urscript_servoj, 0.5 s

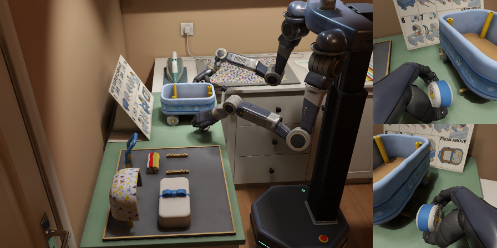R joints 57 25 -32 80 54 -75 -13, 518 -299 48, 1 55 -83, 100 -3 0, 51, tips 15 13 124, 24 80 125, 6 78 125, -10 42 56, -22 42 51. L joints 37 26 -68 91 27 -53 43, 522 6 50, 0 -54 -84, -100 1 0, 51, tips 16 -13 124, 24 -80 125, 6 -80 125, -10 -43 56, -22 -42 51. Torso joints 618. Base. Camera 603 1476 973, 0 -85 -53, -100 2 -3
servoj([0.9872, 0.4280, -0.5650, 1.3966, 0.9477, -1.3107, -0.2214]) # right
rq_move(120) # right
set_thumb([0.015, 0.013, 0.124]) # right
set_index([0.024, 0.080, 0.125]) # right
set_middle([0.006, 0.078, 0.125]) # right
set_ring([-0.010, 0.042, 0.056]) # right
set_little([-0.022, 0.042, 0.051]) # right
servoj([0.6427, 0.4490, -1.1795, 1.5865, 0.4683, -0.9165, 0.7491]) # left
rq_move(119) # left
set_thumb([0.016, -0.013, 0.124]) # left
set_index([0.024, -0.080, 0.125]) # left
set_middle([0.006, -0.080, 0.125]) # left
set_ring([-0.010, -0.043, 0.056]) # left
set_little([-0.022, -0.042, 0.051]) # left
set_torso([0.618])
set_base([0.000, 0.000, 0.0000])

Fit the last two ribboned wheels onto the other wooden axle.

servoj([0.9681, 0.4058, -0.5712, 1.3966, 0.9428, -1.2889, -0.2195]) # right
rq_move(160) # right
set_thumb([0.017, 0.036, 0.120]) # right
set_index([0.023, 0.068, 0.123]) # right
set_middle([0.006, 0.068, 0.122]) # right
set_little([-0.021, 0.042, 0.051]) # right
servoj([0.5890, 0.4452, -1.1682, 1.5511, 0.4456, -0.8805, 0.7857]) # left
rq_move(159) # left
set_thumb([0.017, -0.036, 0.120]) # left
set_index([0.023, -0.067, 0.124]) # left
set_middle([0.006, -0.069, 0.123]) # left
set_ring([-0.010, -0.042, 0.056]) # left
set_little([-0.021, -0.041, 0.051]) # left
set_base([0.000, 0.000, -0.0001])
